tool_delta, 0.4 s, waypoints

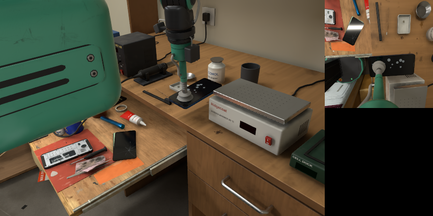R 39 349 640, 4 100 8, 77 -8 64, 0. Camera 527, -3 50 86, 100 7 0

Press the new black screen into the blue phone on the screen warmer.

R510517451464526531500
